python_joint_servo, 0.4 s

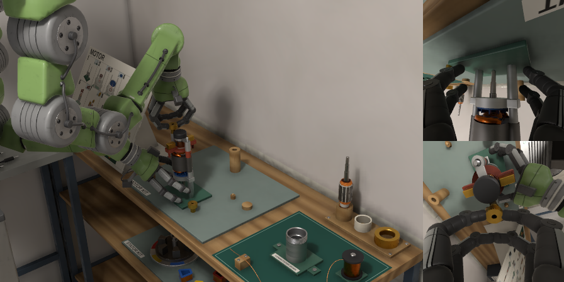R joints -23 -15 60 74 126 150 -18, 445 -6 204, 5 15 -99, -96 28 -1, 17, tips 19 -15 132, 18 18 131, -18 6 126, -18 -5 126. L joints -41 -12 -9 109 154 48 97, 429 -52 42, 66 -36 -66, 47 88 -1, 92, tips 18 55 146, 18 -54 147, -18 -54 147, -18 54 147. Torso joints 801. Base. Camera -329 -1300 927, 51 73 -46, 81 -59 -5
right.servo_j([-0.406, -0.256, 1.051, 1.292, 2.202, 2.609, -0.322])
right.gripper.move(0.017)
right.move_thumb(0.019, -0.015, 0.132)
right.move_index(0.018, 0.018, 0.131)
right.move_middle(-0.018, 0.006, 0.126)
right.move_ring(-0.018, -0.005, 0.126)
left.servo_j([-0.712, -0.203, -0.163, 1.909, 2.682, 0.836, 1.686])
left.gripper.move(0.092)
left.move_thumb(0.018, 0.055, 0.146)
left.move_index(0.018, -0.054, 0.147)
left.move_middle(-0.018, -0.054, 0.147)
left.move_ring(-0.018, 0.054, 0.147)
torso.move(0.801)
base.move(0.000, 0.000, 0.000)

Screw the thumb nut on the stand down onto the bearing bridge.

right.servo_j([-0.410, -0.233, 0.985, 1.356, 2.190, 2.602, -0.110])
right.gripper.move(0.002)
right.move_thumb(0.019, 0.012, 0.108)
right.move_index(0.018, -0.022, 0.095)
right.move_middle(-0.018, -0.021, 0.102)
right.move_ring(-0.018, 0.021, 0.102)
left.servo_j([-0.718, -0.194, -0.174, 1.878, 2.655, 0.826, 1.706])
left.gripper.move(0.077)
left.move_thumb(0.019, 0.052, 0.147)
left.move_index(0.018, -0.049, 0.148)
torso.move(0.800)
